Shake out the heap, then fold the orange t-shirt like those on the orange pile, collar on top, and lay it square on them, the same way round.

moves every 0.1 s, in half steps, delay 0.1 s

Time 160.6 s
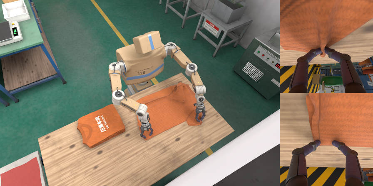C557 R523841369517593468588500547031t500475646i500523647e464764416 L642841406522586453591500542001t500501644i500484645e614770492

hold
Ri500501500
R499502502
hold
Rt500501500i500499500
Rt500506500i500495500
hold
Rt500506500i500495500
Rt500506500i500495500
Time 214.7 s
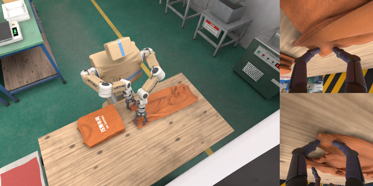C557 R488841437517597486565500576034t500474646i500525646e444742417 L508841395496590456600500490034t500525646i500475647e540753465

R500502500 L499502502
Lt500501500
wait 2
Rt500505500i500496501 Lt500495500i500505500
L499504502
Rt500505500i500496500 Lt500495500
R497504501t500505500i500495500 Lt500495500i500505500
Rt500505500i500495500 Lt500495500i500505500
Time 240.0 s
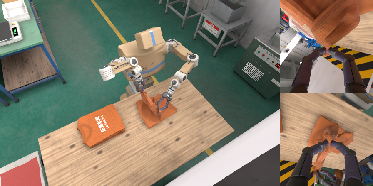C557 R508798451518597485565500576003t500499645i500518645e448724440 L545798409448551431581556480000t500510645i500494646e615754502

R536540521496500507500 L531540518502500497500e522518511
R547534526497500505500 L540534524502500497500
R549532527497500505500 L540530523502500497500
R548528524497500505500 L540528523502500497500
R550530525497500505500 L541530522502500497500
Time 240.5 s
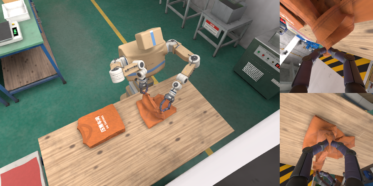C557 R517809456512598483565505576003t500499645i500518645e466727439 L553809413450554432582554481000t500510645i500494646e620758505

R549530527498500503500 L540532523502500497500
R547532526496500502500 L538534522
R544536524496500502500 L536534521501500498500
R543538521498500503500 L534536520
R543540521498500503500 L533538519
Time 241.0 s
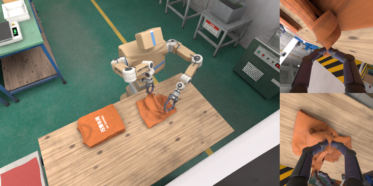C557 R530819462507598480565511576003t500499645i500518645e487732444 L564819419451556433584552482000t500510645i500494646e628762510

R542540523498500503500 L533540519
R541538522496500502500 L532538517e514518515
R539538521496500502500 L532538517
R532532517 L526530515
R524526514499498502500 L518526513
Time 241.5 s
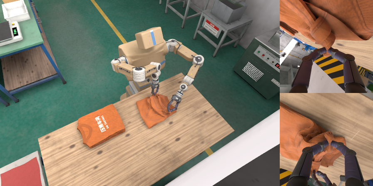C557 R541830467503598478564515575003t500499645i500518645e504739452 L573830423451556433584552482000t500510645i500494646e633768515

R512512507 L508510507
L501502503
R497498501
hold
hold
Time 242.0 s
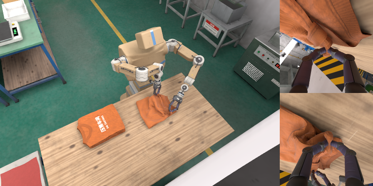C557 R545834469502597478564516575003t500499645i500518645e508742454 L575834425451556433584552482000t500510645i500494646e634770517

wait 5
Rt500527480i500457474 Lt500471482i500541467
Rt500513490i500470486 Lt500484491i500525483
Rt500491499i500492498 Lt500502499i500499497
Rt500481501i500505502 Lt500512501i500485500
Rt500481501i500508502 Lt500514502i500482501
Rt500484501i500511503 Lt500512502
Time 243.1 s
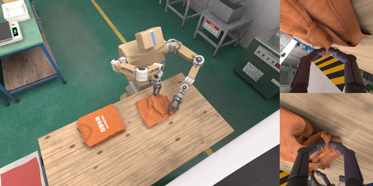C557 R545834469502597478564516576014t500485645i500516645e508742454 L576833425451556433584552482012t500516645i500488645e634770517

Rt500495500i500505501 Lt500504501i500493501
Ri500501500 Li500499500
Rt500502500 Lt500499500i500501500
hold
Rt500501500
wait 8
R504498505502500497500e498492503 L506496506
R513496510504500493500e497488505 L515492509
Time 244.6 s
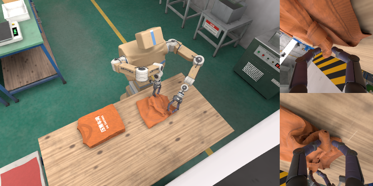C557 R545834469502597478564516576029t500477646i500522647e508742454 L576833425451556433584552482028t500523646i500478646e635770517

R520492514505500487500e493486500 L524486514499500497500
R524488514507498484500e490490494 L529482517500500496500
R522484513505494487500 L529476517505500491500
R519480511503490488500 L529472517508500486500
R515472506503488488500 L522466518510500483500
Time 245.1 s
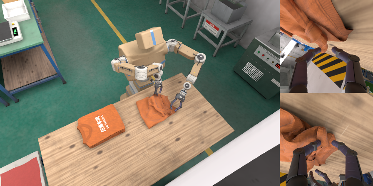C557 R551832472512598482563506577029t500477646i500522647e506739455 L583830428453558433585549483028t500523646i500478646e638767521

R510466503502488489500 L517462515511500478500
R503466502501488491500 L508462510512502477500
R497468498499490495500 L502464508512504472500
R492466493498492496500 L496466507513506470500
R489466491499492497500 L494468506512506472500e459440475
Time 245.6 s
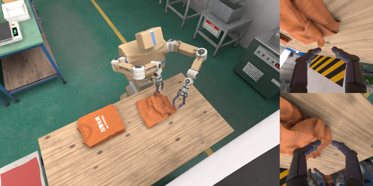C557 R554824472522596485555500584029t500477646i500522647e501735452 L587822432466572440593533486028t500523646i500478646e636752520

R486464489499492497500 L495466504512504472500
R479464488498492496500 L494468506513504470500
R476466486498492496500 L494470506510504471500
R474468485499494497500 L494474506508504475500
R478474487500496500500 L494478506507504481500
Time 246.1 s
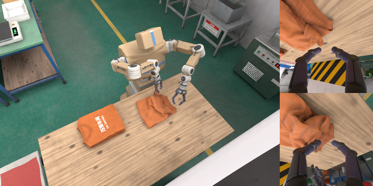C557 R550815469526595485548500587029t500477646i500522647e493729449 L587814433484585450598509484028t500523646i500478646e624737515

R483482490498496499500 L495484504505502487500
R491490495 L498492503504500493500
R496496500500500500500
R499498502
hold
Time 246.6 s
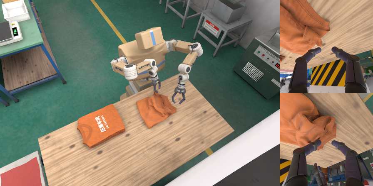C557 R547812467528595486546500589029t500477646i500522647e487727447 L587812434492588454598500482028t500523646i500478646e618733513

Rt500494500i500506500 L497498501t500506500i500494500
R495498504t500482500i500518500 L490498497t500518500i500482500
R493500508501498498500t500480500i500520500 L481500493498498499500t500527500i500472500
R491502511500496496500 L474504489499494497500
R489504514500496496500 L468506483499492497500
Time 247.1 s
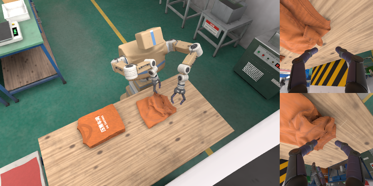C557 R546812467528595486546500589056t500463646i500536647e487727447 L585812433492588453598499483059t500539647i500464647e617733511

R486506515500496496500 L465508481499492497500
R488508516502496497500 L464510483498492499500
R488510516502496497500 L465512481498490499500
R491512515500494496500 L466514482499490497500
R489516514501494494500 L468518483499490497500
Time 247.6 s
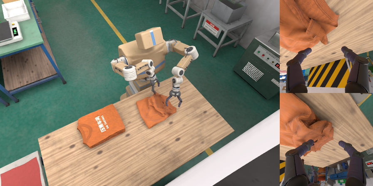C557 R544814471532594488542497591070t500457646i500543647e486729445 L577815428498588453600498491084t500551646i500450646e607736504

R490518513501496494500 L471520485499490497500
R493522512501494494500e499516490 L472524488499488497500
R493526512501494494500 L476526490499488497500
R494530510501494494500 L482532494499488497500e462522482
R496534507501494494500 L490534497498490496500
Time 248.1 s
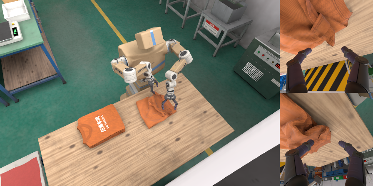C557 R542820474538592491537494593070t500457646i500543647e486733443 L569822423505588453600495501085t500551646i500450646e595741498

R500536504 L496538500
R501538503 L501538503500498500500
R502538504 L502538504
R502536504 L501536503
R501530503 L499530502e502534492
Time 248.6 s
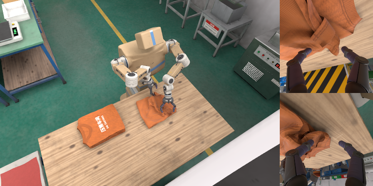C557 R542831474540591493535492594070t500457646i500543647e490742440 L568832423508588453600494506085t500551646i500450646e592747495

R501520503 L499520502e503526495
R501510503 L501510503e500518496
Le501508498
hold
hold
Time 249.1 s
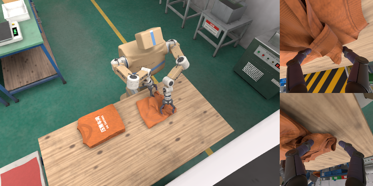C557 R542836475540591492535492594070t500457646i500543647e492746439 L568837422508588453600494505085t500551646i500449646e592752494

hold
hold
R501498503t500500501
Li500500501
hold
L501498503
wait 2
Rt500500499 Li500501500
R502498504 L504496505
R506500506 L509496508
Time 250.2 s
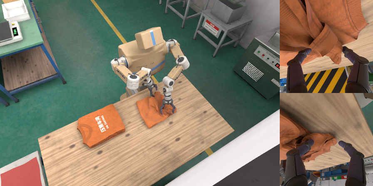C557 R542836475540591492535492594070t500457647i500543647e492746439 L568837423508588453600494505085t500551646i500449647e593752494

R509500508 L516498512
R513500510 L522498513500498500500i500501499
R517500510 L526496515
R520500510 L526496518
R519500511 L528496516
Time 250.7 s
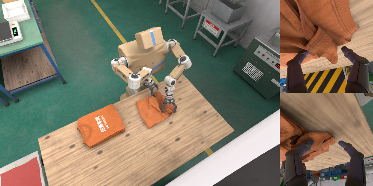C557 R545836476540591492535492594070t500457646i500543647e494747441 L573837425508588453600494506085t500551646i500450646e598751496

R517498510 L526494515
R520498510 L526492515
R520498510 L526490515
R519498507 L524486514
R519498507 L523482512
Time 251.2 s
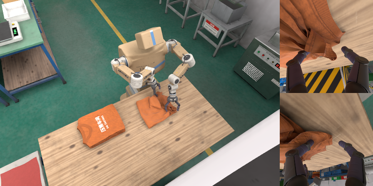C557 R551837478540591492535492593070t500456646i500543647e499748443 L580836429508588453600494506085t500551646i500450646e605749499

R516498507 L520484510
R510498506t500500501 L516486507i500500501
R505498503 L509490505
hold
R499498502 L499496502
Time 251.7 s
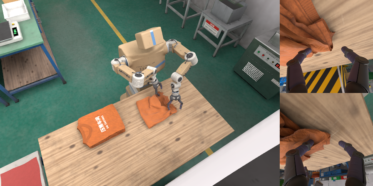C557 R555837479540591492535493594070t500456646i500543647e501749445 L585833431508588453600494506085t500551646i500449647e610747501

R499498502
Rt500500499
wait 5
R503498502
R510498503
R516498505
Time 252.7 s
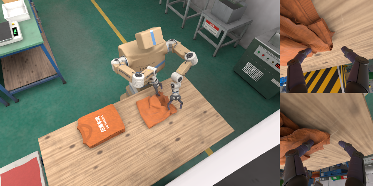C557 R555837479540591492535492594070t500456646i500543647e501749445 L585833431508588453600494506085t500551646i500449647e610747501

R520500505
R522500506501500498500
R520498505
R519498504
R512498503
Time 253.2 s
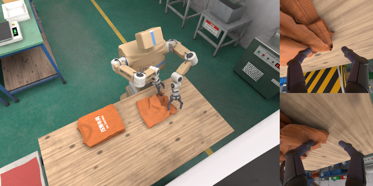C557 R561837480541591493535492593070t500456646i500543647e503750447 L585833431508588453600494506085t500551646i500449647e610747501

R505498503
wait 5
R497498501
hold
hold
hold
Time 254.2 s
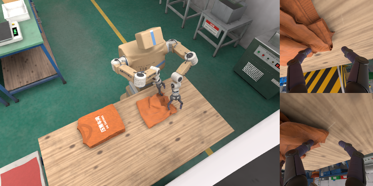C557 R562837480541591493535492593070t500456646i500543647e504751448 L585833431508588453600494506085t500551646i500449647e610747501

R497490501t500512500i500488500e496490500 L499494502t500488500i500511500
R497482501 L499488502
R499474502t500512500i500488500 L498482503i500511500
R499468502t500504500i500493499 L498480503t500496500i500511500
R499466502t500516496i500477493 L499480502t500493500i500512500
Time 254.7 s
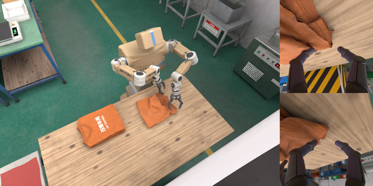C557 R562834480541591493535492593046t500469646i500531647e504748448 L585831431508588453600494506063t500539646i500460647e610746502

R499466502497500501500t500505499i500492498 L499480502t500496499i500506499
R498476492495508501500t500499501i500503501 L496484502502504501500t500483496i500522494
R500486481495516501500 L495490504505506503500t500495500i500503500e499492502
R501492475495518501500 L494494506507506504500t500496500i500506499
R500494472495514501500t500498500 L492496505506506506500t500503502i500493502
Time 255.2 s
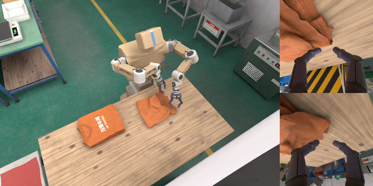C557 R562828477539591487541495591039t500472646i500527646e503742450 L585827431506589455600495503034t500527645i500477645e610743503

R500494469495512501500 L492498505504504505500
R500496469496510500500 L492498505503504502500
R501496468496510500500 L492496505503504502500
R500496469497508501500 L492496505503504502500
R500496477497506501500
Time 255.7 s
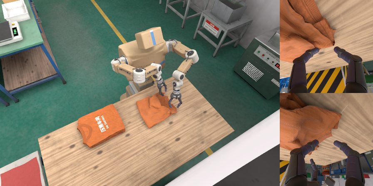C557 R563827468537591479551499586042t500470646i500528646e503742450 L583827432501591458600499499041t500529646i500472646e611743503

R499498486497504501500 L495498504502502501500
R500498493
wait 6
L496496502
hold
hold
L499498502
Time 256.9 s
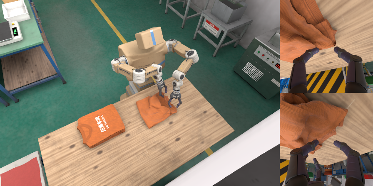C557 R563827465536591478553500585042t500470646i500528646e502742449 L582827433500591459600499498041t500529646i500472646e611743503

R497498501
R497504501 L499504502
R497512501500502500500 L499512502
R500520500 L496520502499500502500
R500528500 L496526502
R500530500 L498530503
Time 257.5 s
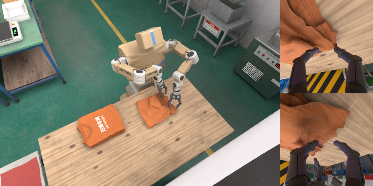C557 R563831465535591477554500584042t500470646i500528646e503744449 L582831433499591459600500498041t500529646i500472646e611745503

R498528499 L496530502
R497524501 L496524502
R497516501501502498500e501508498 L496514502
Re500502500 L498506503
hold
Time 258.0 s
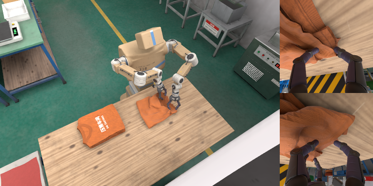C557 R563838464536591477554500584042t500470646i500528646e505748449 L582838433499591459600500498041t500529646i500472646e611749501

hold
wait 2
R497500501
R499502502 L499502502
R499506502 L497504501
R499506502500498500500 L497506501
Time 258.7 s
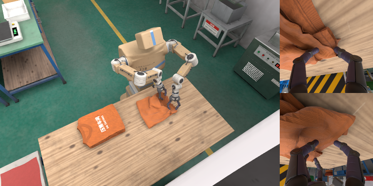C557 R563838464536591478554499584042t500470646i500528646e505749449 L582838433499591459600500498041t500529646i500472646e611750501

R499506502 L498506503
R497506501 L498508503
R497506501497500501500 L499506502
R499504502 L499504502i500499501
R499500502500500500500
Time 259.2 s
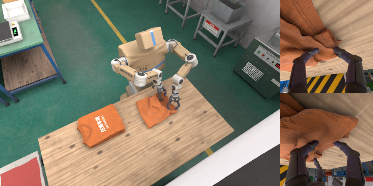C557 R563841464536591477553501585042t500470646i500528646e505750449 L581840433499591459600500498041t500529646i500472646e611751501

hold
R499498502500500500500 L499498502500500500500i500498501
R499498502
hold
L499500502501500498500
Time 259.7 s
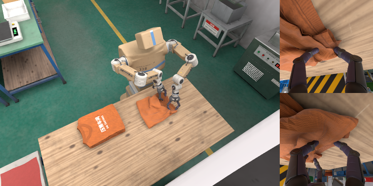C557 R563841464535591477554501584042t500470646i500528646e506750449 L582840433498591459600501498041t500529646i500471646e612751501

hold
Rt500500501
hold
L499500502501502498500i500498501
R500502500
L497502501
R500502500
